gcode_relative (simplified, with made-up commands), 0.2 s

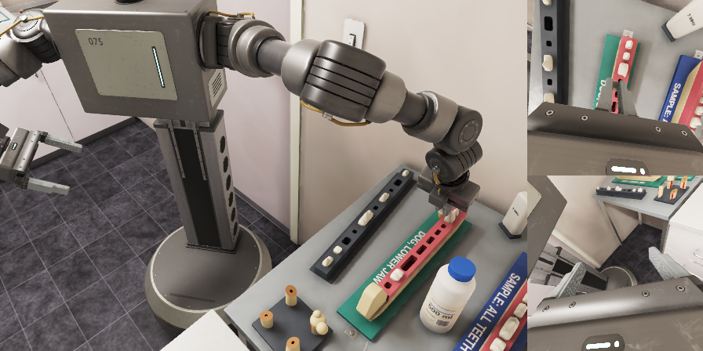R 355 -70 252, -31 79 -52, 95 28 -15, 110. L 212 752 114, -28 19 -94, 58 81 -1, 11. Base. Camera 874 498 764, -72 -18 -66, -20 98 -5

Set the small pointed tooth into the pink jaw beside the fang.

T2 G91 G1 X4.2 Y10.2 Z-9.1 A0.0 B0.1 C-0.6 S0.0
